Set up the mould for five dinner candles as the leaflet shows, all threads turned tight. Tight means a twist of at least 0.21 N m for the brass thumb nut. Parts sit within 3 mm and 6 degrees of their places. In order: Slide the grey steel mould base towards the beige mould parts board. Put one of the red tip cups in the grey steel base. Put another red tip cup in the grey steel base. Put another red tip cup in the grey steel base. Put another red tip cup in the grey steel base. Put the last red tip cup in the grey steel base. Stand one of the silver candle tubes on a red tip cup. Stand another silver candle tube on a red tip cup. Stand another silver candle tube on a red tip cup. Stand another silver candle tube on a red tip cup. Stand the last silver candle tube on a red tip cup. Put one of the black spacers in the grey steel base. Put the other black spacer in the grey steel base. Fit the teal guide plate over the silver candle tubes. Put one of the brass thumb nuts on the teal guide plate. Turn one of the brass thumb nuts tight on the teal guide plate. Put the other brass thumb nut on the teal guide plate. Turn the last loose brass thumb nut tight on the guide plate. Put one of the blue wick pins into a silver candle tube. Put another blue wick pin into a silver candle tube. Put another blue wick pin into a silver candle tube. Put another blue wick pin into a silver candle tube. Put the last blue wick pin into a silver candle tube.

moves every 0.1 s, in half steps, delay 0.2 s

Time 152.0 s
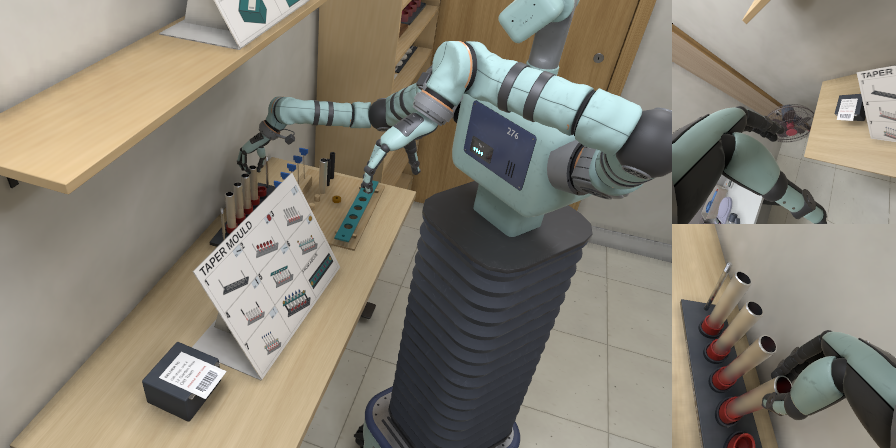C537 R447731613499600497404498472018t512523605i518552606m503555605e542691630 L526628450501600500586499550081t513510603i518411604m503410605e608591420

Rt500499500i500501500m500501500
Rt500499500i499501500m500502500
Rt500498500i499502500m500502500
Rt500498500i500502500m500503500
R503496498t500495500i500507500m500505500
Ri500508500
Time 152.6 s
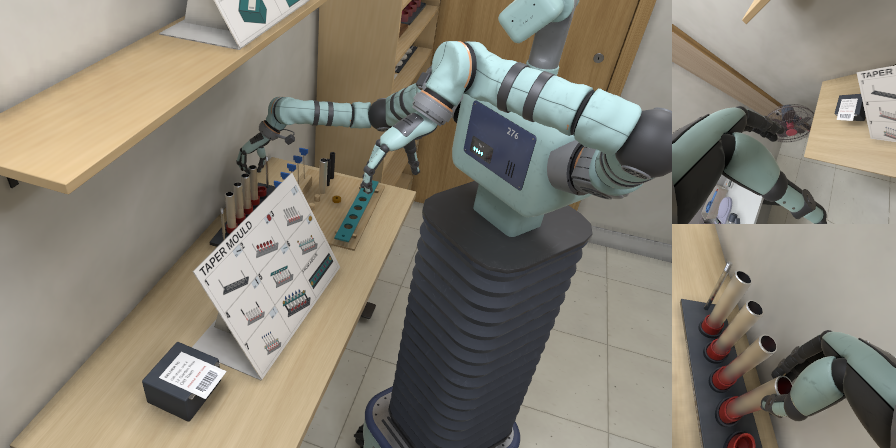C537 R447731613499600497404498472022t512521605i517554606m503557605e542691630 L525628451501600500586499550081t513510603i518411604m503410605e608591420

Rt501497500i500506499
Rt501500500
hold
Rm501500500
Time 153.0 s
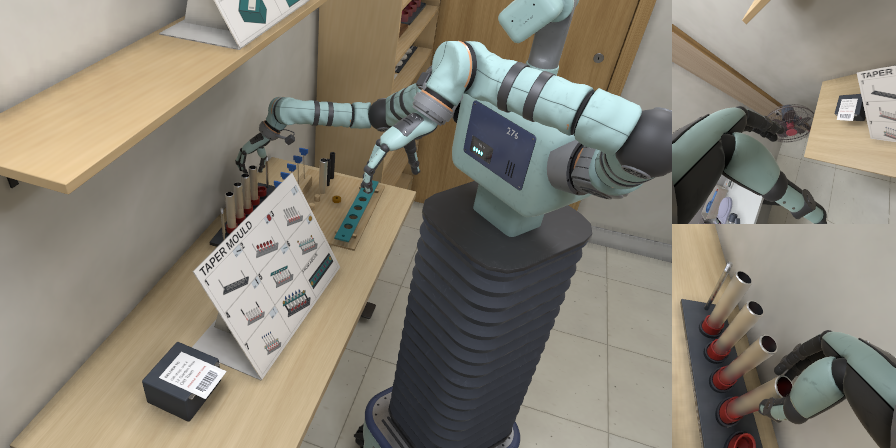C537 R447731613499600497404498472032t512517605i517561605m503561605e542691630 L526628451501600500586500550081t513510603i518411604m503410605e608591420

R502494499t500499500i500501500m501501500
R503480501
R505464501
R515462503
R530464508500502500500e522494517
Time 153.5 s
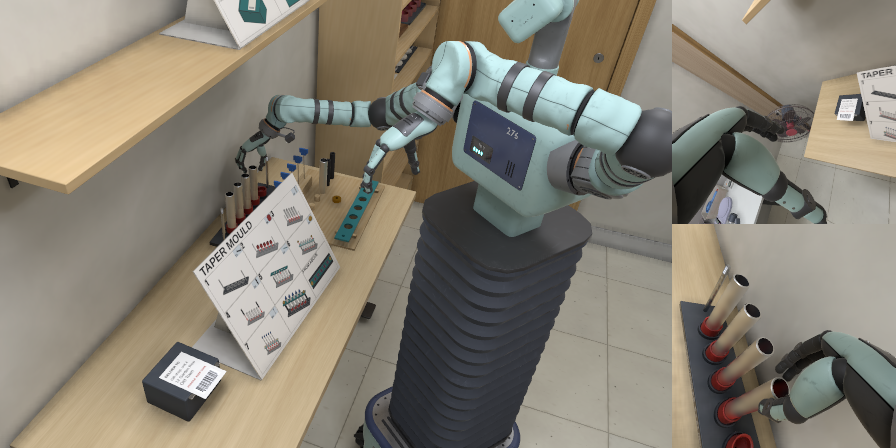C537 R448727613499600497404498472033t512517605i517562605m504562605e542689632 L525628451501600500586499550081t513510603i518411604m503410605e608591420

R552464518500506500500e546496527
R575466525502512499500e565492536
R588470532502512499500e581490539
R595474535502508499500e587488534
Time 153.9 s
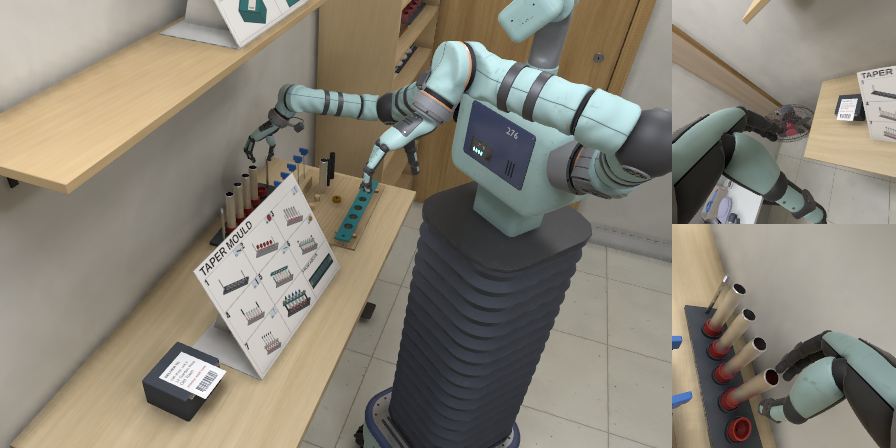C537 R458720617499600498403498477033t512517605i517562605m504562605e552688638 L525628450501600500586499550081t513510603i518411604m503410605e608591420

R598484537501500497500e592486527
R598494537501488497500e594484522
R597506538502478499500e594484514
R594520538502470499500e588490504
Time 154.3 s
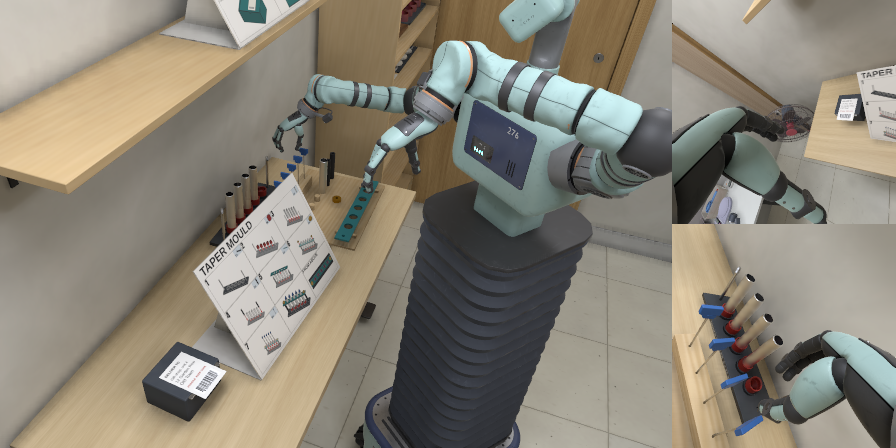C537 R479717625499600499403499476033t512517605i517562605m504562605e573685644 L526628451501600500586500550081t513510603i518411604m503410605e607591420

R583534535502472499500e574500491
R568548530501478497500
R543548519499488498500
R522538510500496500500
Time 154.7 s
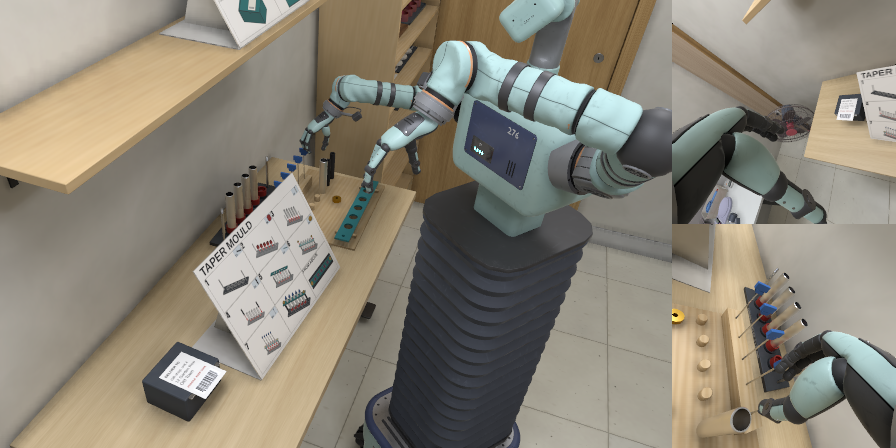C537 R498726634500600500410500456033t512517605i517562605m504562605e590685643 L526628451500600500586500550081t513510603i518411604m503410605e607591420

R508520502
hold
R501498497
hold
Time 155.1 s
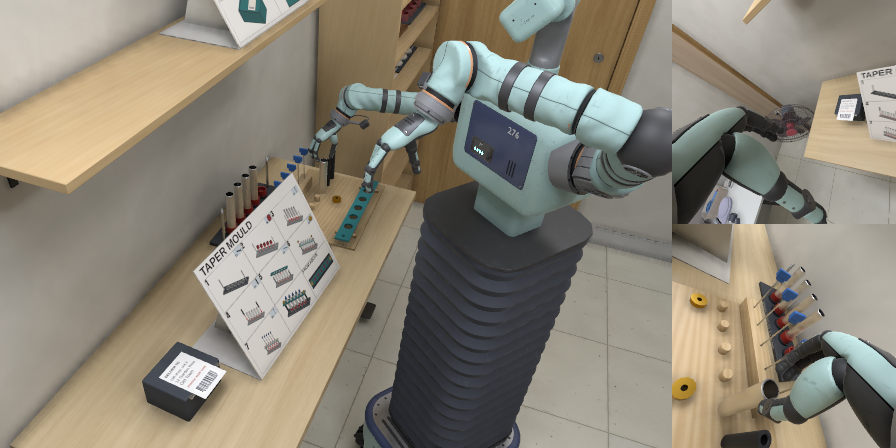C537 R500731634499600500410499456033t512517605i517562605m504562605e592687641 L526628451500600500586500550081t513510603i518411604m503410605e607591420

R502498499
R502504499
R502512499501500497500
R500516500
R500514500t500504500i500498500m500497500
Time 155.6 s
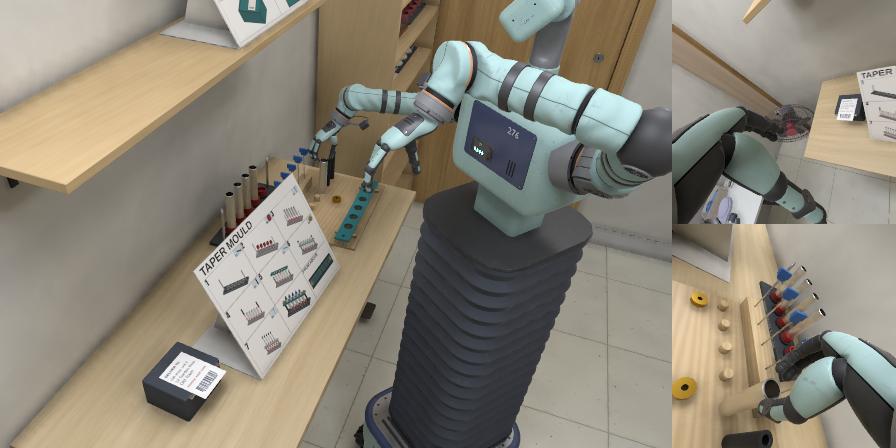C537 R500732634500600500410500456033t512517605i517562605m504562605e592687640 L526628451500600500586500550081t513510603i518411604m503410605e607591420

R501510497t500506500i500496500m500495500
R501504497t500506500m500495500
R502500499t500506500i500496500m500495500
Rt500505500i500496500m500495500
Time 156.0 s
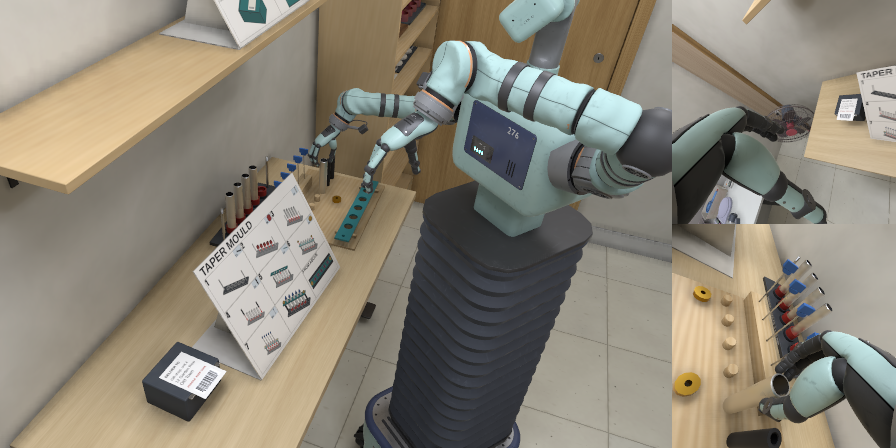C537 R500736635501600500410501456025t512521605i517559605m504558605e591689640 L526628451501600500586500550081t513510603i518411604m503410605e607591420

Rt500503500i500496500m500495500
R502494499t500502499i501500500m500499499
R502482499t501508498i500497499m500498499
R501468497t501515495i500494498m500497498
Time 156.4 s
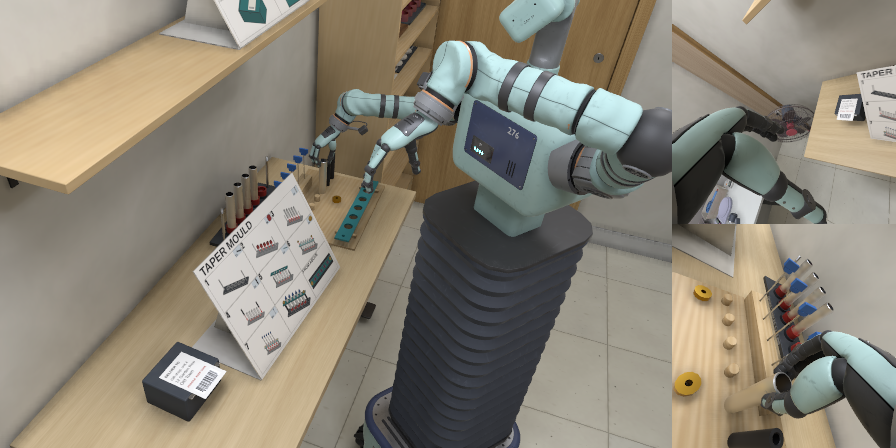C537 R500735635501600500410501456021t512522605i517556605m504555606e591689640 L526628451500600500586500550081t513510603i518411604m503410605e607591420

R501458497t502518494i499490497m500494498e502486511
R502454499
R503470498t501515495
R502488499i500490497
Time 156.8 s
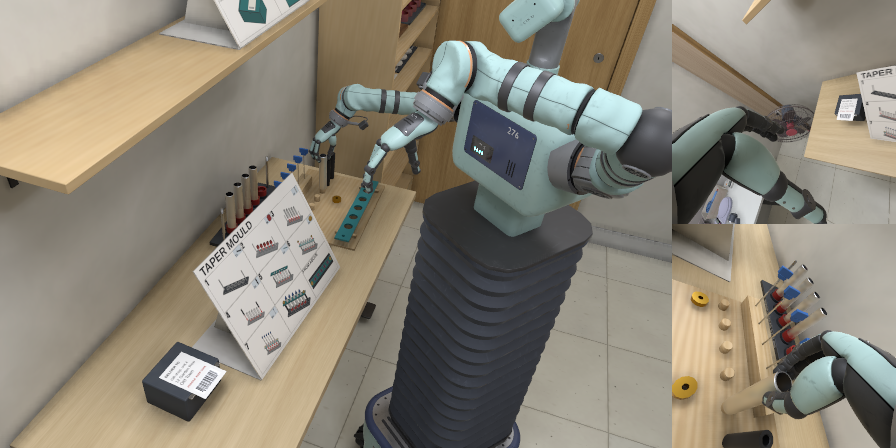C537 R500729635501600500410501456018t513526604i518556605m504556605e592685642 L526628451501600500586500550081t513510603i518411604m503410605e607591420

hold
hold
hold
hold
